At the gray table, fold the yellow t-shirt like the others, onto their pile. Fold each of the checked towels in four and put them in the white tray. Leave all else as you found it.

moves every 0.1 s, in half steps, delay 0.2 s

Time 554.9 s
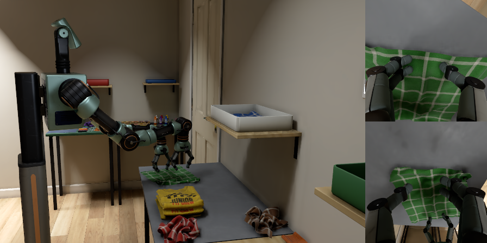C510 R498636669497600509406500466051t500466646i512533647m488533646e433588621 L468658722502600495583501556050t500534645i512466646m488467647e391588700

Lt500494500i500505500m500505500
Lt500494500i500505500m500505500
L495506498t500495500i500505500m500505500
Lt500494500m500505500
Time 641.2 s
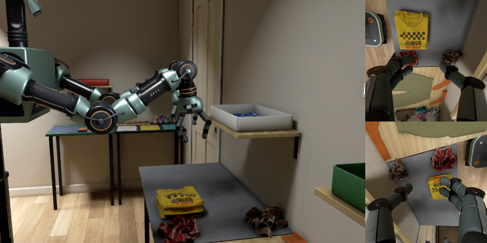C510 R510564529516598509401516500050t500466646i512533647m488533647e431542509 L503563591517598495596484522050t500534645i512467647m488467646e422542595

R497546499e502540499 L497546499e501540502
R497540499e504536498 L497540499e503536501
R497540499e502538499 L497540499e503536501
R497536499e504536498 L497536499e504536503
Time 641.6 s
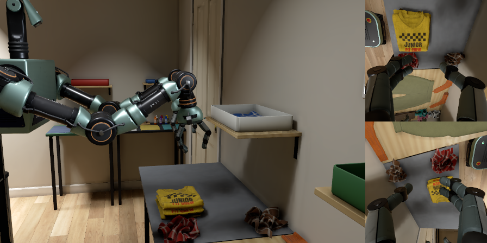C510 R510573529516598509401516500050t500466646i512533647m488533647e431551509 L503573591517598495596484522050t500534645i512467647m488467646e422551595

R496540500e502538499 L496540500e504538503
R496540500e502538499 L496540500e504538503
R498536501e504536498 L498536501e504536503
R498530501e506532499 L498530501e506534504
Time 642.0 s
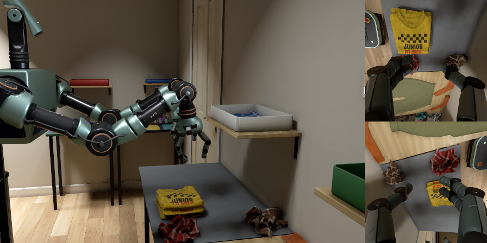C510 R510582529516598509401516500050t500466646i512533647m488533647e431560509 L503582591517598495596484522050t500534645i512467647m488467646e422560595

R497522499e506526499 L498522501e505526502
R497510499 L497510499
hold
hold
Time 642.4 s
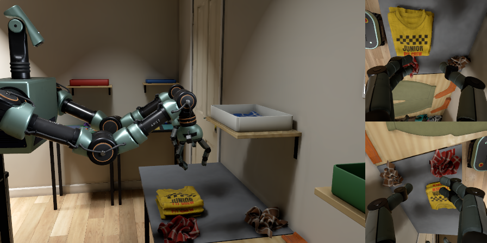C510 R510588529516598509401516500050t500466646i512533647m488533647e432568509 L503588591517598495596484522050t500534645i512467647m488467646e422568595

hold
hold
R498500501500502500500t500501500i500499500m500499500
R497504499501508502500t500505500i500495500m500495500
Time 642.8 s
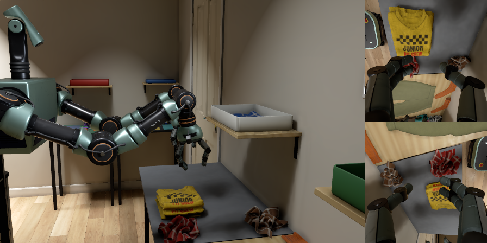C510 R510588529516598509401516500050t500466646i512533647m488533647e432568509 L503588591517598495596484522050t500534645i512467647m488467646e422568595

R495510498503516501500
R495514498503522501500t500505500i500495500m500495500
R496516497504524503500t500501500i500499500m500499500
R496518497504524503500t500507498i500494499m500495499
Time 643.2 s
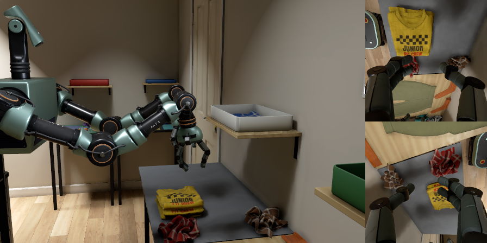C510 R509590529516598509401515508042t500470646i512529647m488529647e431569509 L503588591517598495596484522050t500534645i512467647m488467646e422568595

R496520497504526503500t500503500i500497500m500497500
R495518498504528503500t500506499i500495499m500495499
R496518497504530503500t500499500i500500501m500501500
R496520497504532503500t500499500i500501500m500500501
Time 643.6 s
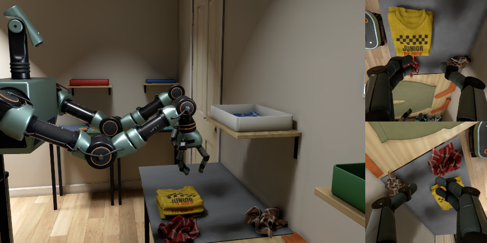C510 R509593529515599508404512526033t500475645i512525646m488525646e430571509 L503588591517598495596484522050t500534645i512467647m488467646e422568595

R496522497504532505500t500498501m500501501
R496522495504532505500
R496522495504532503500
R495522498504534503500
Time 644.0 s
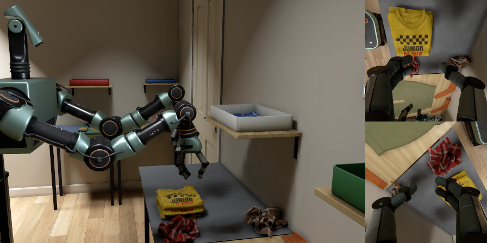C510 R509598528514599508412509547034t500474645i512525646m488525647e429573508 L503588591517598495596484522050t500534645i512467647m488467646e422568595

R495524498504536503500
R495524498504536505500
R496524497504536505500
R496524495504536503500
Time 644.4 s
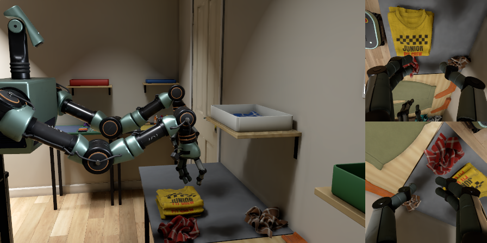C510 R509603528514599507427505568034t500474646i512525646m488525647e428575508 L503588591517598495596484522050t500534645i512467647m488467646e422568595

R496526495504538503500
R495526498504538503500
R495524498504538503500
R496526497504538503500
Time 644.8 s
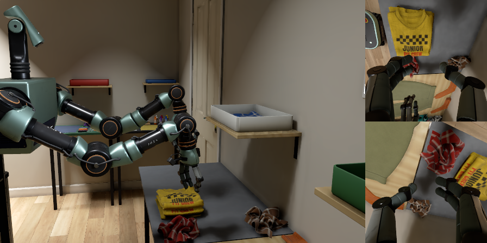C510 R508609527513599506447501585034t500474646i512525646m488525647e427577508 L503588591517598495596484522050t500534645i512467647m488467646e422568595

R496526495504538505500
R496526495504540505500
R496526495504540503500
R496526495504540503500
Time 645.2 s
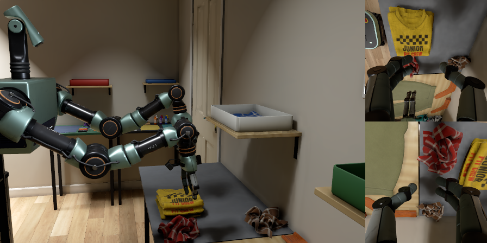C510 R508615526511599506473498596034t500474646i512525646m488525647e426579507 L503588591517598495596484522050t500534645i512467647m488467646e422568595

R494526496504538503500
R495526498504538503500
R496526497504538503500
R496524495504540503500
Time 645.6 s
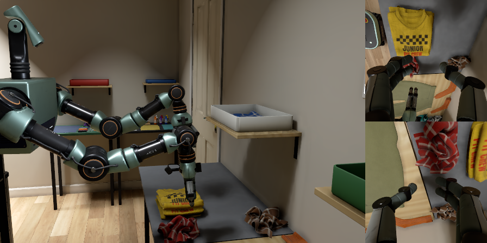C510 R507621526511599505501495600034t500474646i512525646m488525647e425580507 L503588591517598495596484522050t500534645i512467647m488467646e422568595

R496524495504538503500
R496524497503536501500
R496524497503536501500
R495524498504536503500
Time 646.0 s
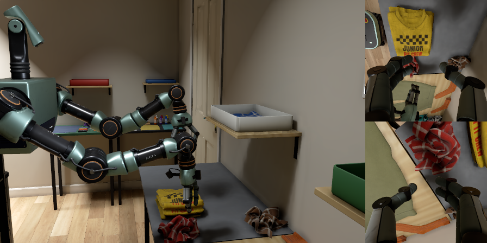C510 R507626525510599505529493596034t500474646i512525646m488525647e424582506 L503588591517598495596484522050t500534645i512467647m488467646e422568595

R494524496504536503500
R496522495503534501500
R496522497501534502500
R496520497502534504500
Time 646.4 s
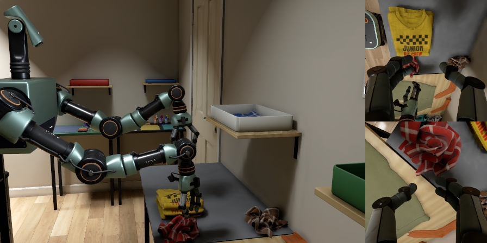C510 R507632525509599504552492585034t500474646i512525646m488525647e423583505 L503588591517598495596484522050t500534645i512467647m488467646e422568595

R496520500503532501500
R496520497503530501500
R495518498503530501500
R496516497501528502500
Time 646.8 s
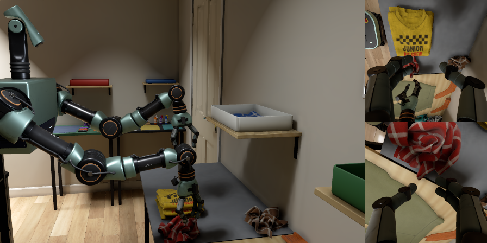C510 R506637524509600503571491570034t500474646i512525646m488525647e423583505 L503588591517598495596484522050t500534645i512467647m488467646e422568595

R495518498501528502500
R496516497501526502500
R496514497503524501500
R496514497503522501500
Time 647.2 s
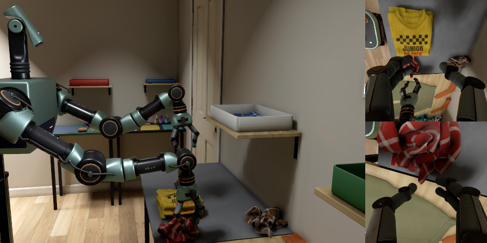C510 R506641524508600503584492553034t500474646i512525646m488525647e423583505 L503588591517598495596484522050t500534645i512467647m488467646e422568595

R496512497500520500500
R497506499500514500500
hold
hold
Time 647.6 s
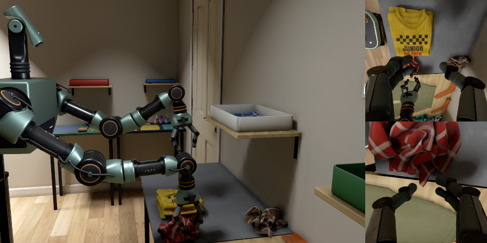C510 R506644523507600502591492540034t500474646i512525646m488525647e423584504 L503588591517598495596484522050t500534645i512467647m488467646e422568595

hold
R496512500
R496528500
R494538501
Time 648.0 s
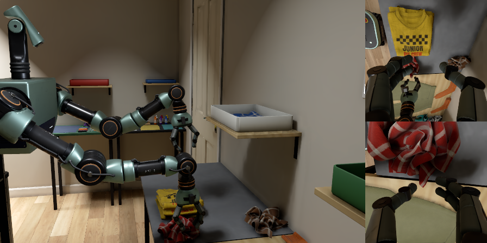C510 R506644523507600503592492539034t500474646i512525646m488525647e423583504 L503588591517598495596484522050t500534645i512467647m488467646e422568595

R496536502
R495536503
R496532500
R496522500
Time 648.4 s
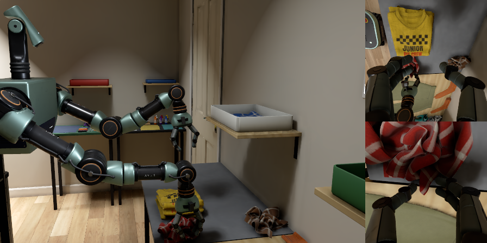C510 R506652524507600502592492539034t500474646i512525646m488525647e424583504 L503588591517598495596484522050t500534645i512467647m488467646e422568595

hold
hold
R496496500
hold
Rt500504500i500496500m500495500
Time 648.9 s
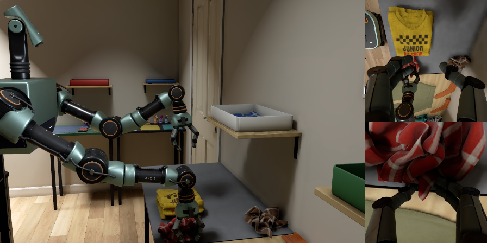C510 R506657524507600502592492539034t500474646i512525646m488525647e425582504 L503588591517598495596484522050t500534645i512467647m488467646e422568595

R495498498t500505500m500494500
Rt500505500i500496500m500494500
R495500498t500505500i500495500m500494500
R495500498t500505500m500494500
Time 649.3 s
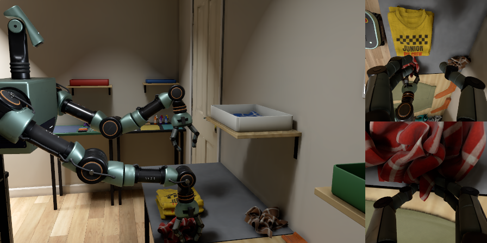C510 R505657524507600503592492539028t500477646i512523646m488522647e425582504 L503588591517598495596484522050t500534645i512467647m488467646e422568595

R492500497t500505500i500496500m500494500
Rt500505500i500495500m500494500
R493500499t500505500m500494500
R495500498t500505500i500495500m500494500
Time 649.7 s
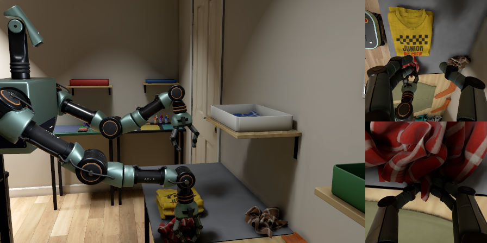C510 R505657524507600503592492539016t500483646i512518646m488515647e424583504 L503588591517598495596484522050t500534645i512467647m488467646e422568595

R493500499t500505500i500495500m500494499
Rt500505500i500495500m500494499
R495500498t500505500i500495500m500494500
R495500498500498500500t500506500i500495500m500495500
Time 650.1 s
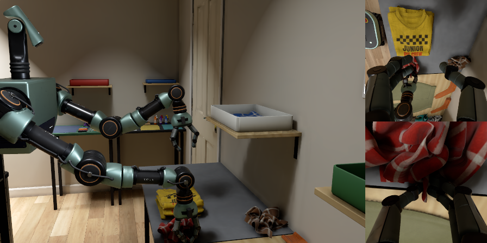C510 R504657523507600503592492539005t500489646i512513647m488508647e423584504 L503588591517598495596484522050t500534645i512467647m488467646e422568595

Rt500506499i500494499m500494499
Rt500502499i500493499
Ri500493499
Rt500504498i500498499m500496498
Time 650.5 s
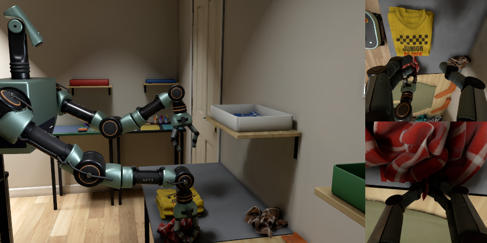C510 R504657523508600503592492539000t500492647i512510647m488505648e423584504 L503588591517598495596484522050t500534645i512467647m488467646e422568595

Rt500514494i500492496m500490495
Rt500523488i500485492m500483491
Rt500528484i500480490m500478488
hold
hold
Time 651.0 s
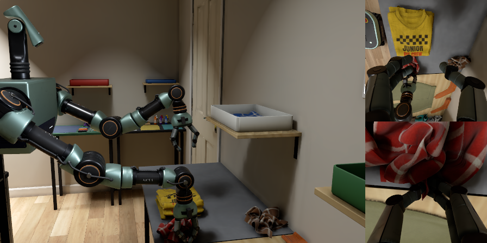C510 R504657523508600503592492539000t500493646i512507646m488504647e423584504 L503588591517598495596484522050t500534645i512467647m488467646e422568595

R496494500
R495470504
R496440511
R497422512
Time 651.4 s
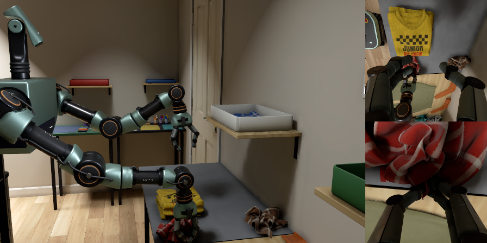C510 R504657523507600503592492539000t500494646i512507646m488504647e423585504 L503588591517598495596484522050t500534645i512467647m488467646e422568595

R497420512
R497420512
R501420511
R502420510
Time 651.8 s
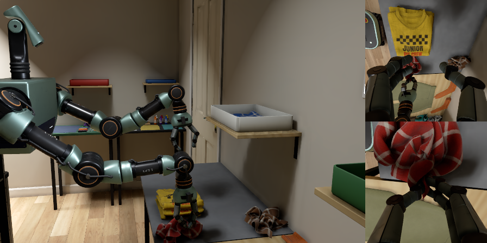C510 R504642526508600503592492539000t500494646i512507646m488504647e421586506 L503588591517598495596484522050t500534645i512467647m488467646e422568595

R503422512
R503420512501500497500
R504422509
R504424509501502497500
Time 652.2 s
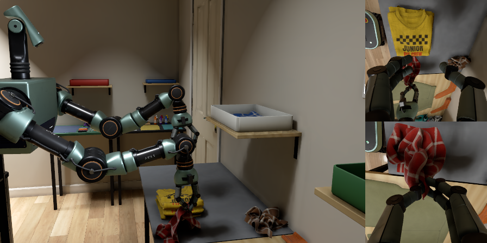C510 R505625528508600503592492539000t500494646i512507646m488504647e423582508 L503588591517598495596484522050t500534645i512467647m488467646e422568595

R508422507501502497500
R510424506
R512422506501500497500
R512424506
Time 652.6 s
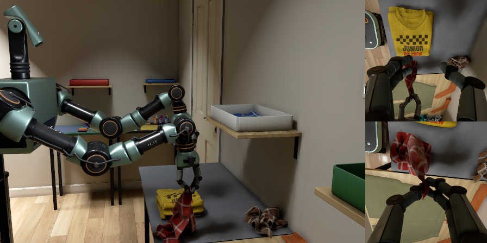C510 R507610530510599503592489539000t500494646i512507646m488504647e426577510 L503588591517598495596484522050t500534645i512467647m488467646e422568595

R513422505
R516424506
R518422505501500497500
R517426503
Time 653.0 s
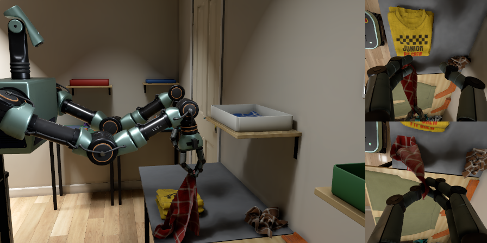C510 R510594531511599504592488539000t500494646i512507646m488504647e431568511 L503588591517598495596484522050t500534645i512467647m488467646e422568595

R517430503501500497500
R510454502
hold
hold
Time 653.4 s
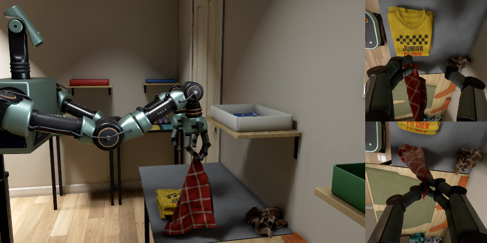C510 R514580532513599504591487539000t500494646i512507646m488504647e436556510 L503588591517598495596484522050t500534645i512467647m488467646e422568595

hold
R497498499
R497492499 L496490502
R497482499e502480499 L496480502e504480503
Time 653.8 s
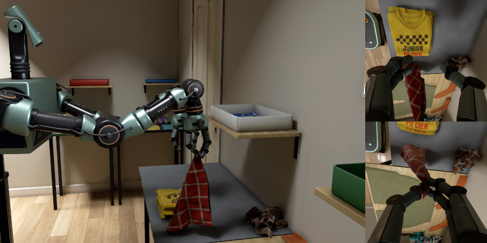C510 R514579532513599504591487538000t500494646i512507646m488504647e437554510 L503588591517598495596484522050t500534645i512467647m488467646e422568595

R496470497e502468499 L497470499e501466502
R495460498e502456499 L497460499e501456502
R495450498e502450499 L496452500e503450501
R496442500e504442498 L496442500e505446502
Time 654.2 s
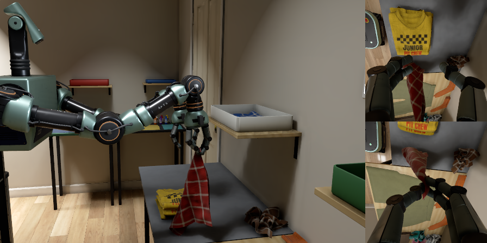C510 R515575532513599504591487538000t500494646i512507646m488504647e437551510 L503583591517598495596484522050t500534645i512467647m488467646e422565595

R498446501e504444498 L497446499e505448502
R497458499e502454499 L497458499e503454501
R497458499e502454499 L497458499e501454502
R497456499e502452499 L497456499e501452502
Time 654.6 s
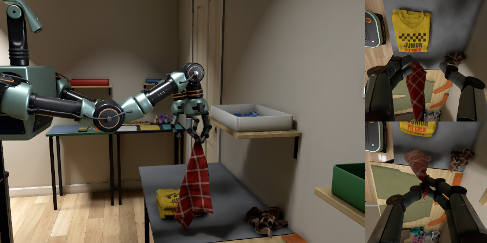C510 R514564532513599504591487538000t500494646i512507646m488504647e437541510 L503573591517598495596484522050t500534645i512467647m488467646e423555595

R496456500e502452499 L497454499e501452502
R496454500e502452499 L496454500e502452504
R496454500e502452499 L496456500e504454503
R496458500e502454499 L498460501e502456504
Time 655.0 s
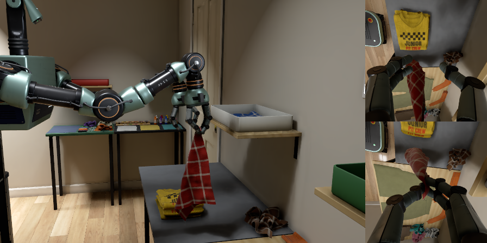C510 R514556532513599504591487538000t500494646i512507646m488504647e437532510 L503564591517598495596484522050t500534645i512467647m488467646e423547595

R496460500e502456499 L498460501e502456504
R497460499e502456499 L497460499e501456502
R497458499e502454499 L496458500e501454502
R497456499e502452499 L496456500e501454502
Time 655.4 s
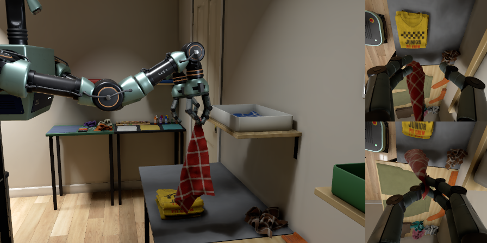C510 R514547532513599504591487538000t500494646i512507646m488504647e437524510 L503556591517598495596484522050t500534645i512467647m488467646e423538595

R495458498e502454499 L496458500e504454503
R495454498e502452499 L497456499e504452503
R496456500e502452499 L497456499e504452503
R497458499e502452499 L497456499e504454503
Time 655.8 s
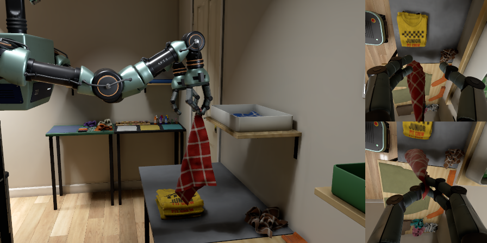C510 R514538532513599504591487538000t500494646i512507646m488504647e437515510 L503547591517598495596484522050t500534645i512467647m488467646e423530595

R497460499e502454499 L497458499e501456502
R496462500e502458499 L496464500e501458502
R496468500e499460498 L496468500e499460503
R496478500e499470498 L496478500e499470503
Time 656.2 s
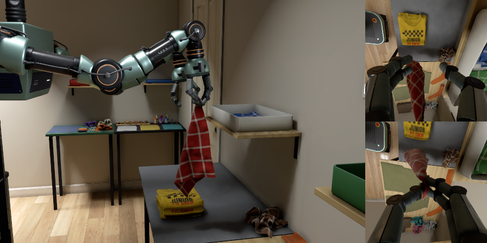C510 R515530532513599504591487538000t500494646i512507646m488504647e437507510 L503539591517598495596484522050t500534645i512467647m488467646e423521595

hold
hold
hold
hold
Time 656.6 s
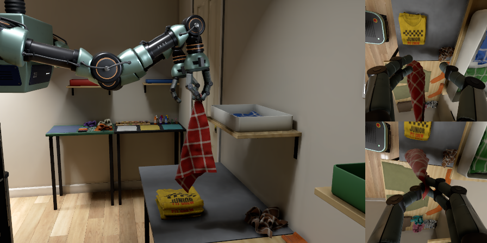C510 R514527532513599504591487538000t500494646i512507646m488504647e437502510 L503536591517598495596484522050t500534645i512467647m488467646e422516595

hold
hold
hold
hold
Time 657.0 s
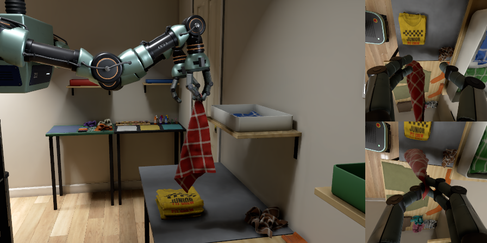C510 R515527532513599504591487538000t500494646i512507646m488504647e437502510 L503536591517598495596484522050t500534645i512467647m488467646e422516595

hold
hold
hold
B500501501
B499509503
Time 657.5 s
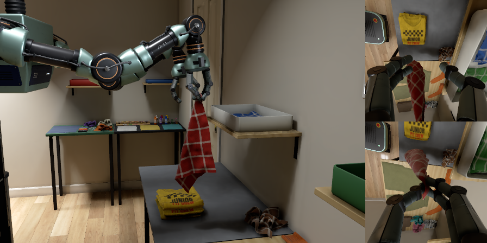C510 R515527532513599504591487538000t500494646i512507646m488504647e437502510 L503536591517598495596484522050t500534645i512467647m488467646e422516595

B497521508
B495535513
B493546518
B492555521
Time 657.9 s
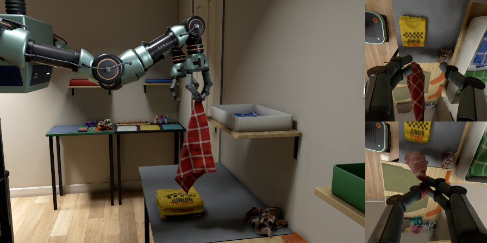C510 R514527537512599505591486540000t500494646i512507646m488504647e436502515 L501535596517598496596484523050t500534645i512467647m488467646e421516599

B491562524
B491565525
B490566525
L498496492 B491563524
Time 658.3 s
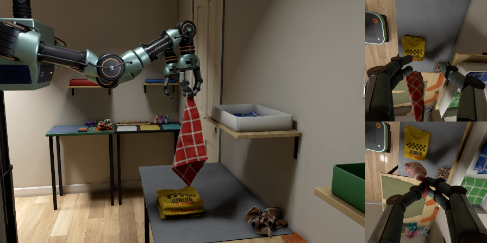C510 R507527575512599505588487546000t500494646i512507646m488504647e432502542 L491536633518598496594484529050t500534645i512467647m488467646e412516625

B491556522
B493549520
B494538516
B497526511
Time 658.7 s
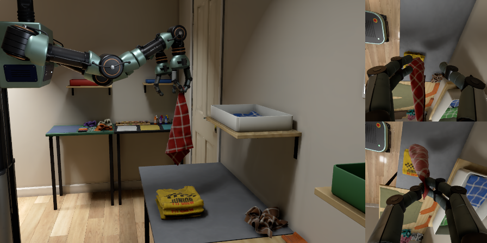C510 R498527611512599506585487551000t500494646i512506646m488504647e425502574 L477536668518598497592484536050t500534645i512467647m488467646e399516656

B498512505
B504505503
B514505506
B526511512
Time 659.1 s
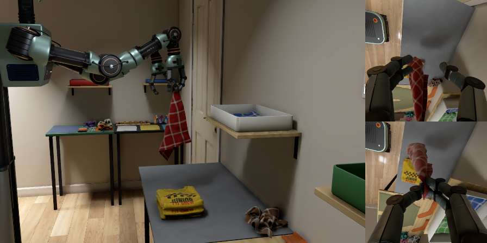C510 R493527625512599506583487554000t500494646i512506646m488504647e421502588 L471536681518598497591484538050t500534645i512467647m488467646e392516669

B537517518
B544521522
B547523523
B548524524
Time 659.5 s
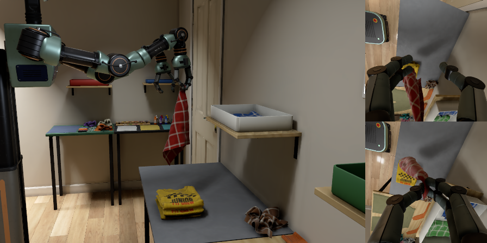C510 R502527636512599508581486557000t500494646i512506646m488504647e429501598 L478535692518598499590484541050t500534645i512467647m488467646e398516678

B543521521
B534516517
B525511512
B512505506
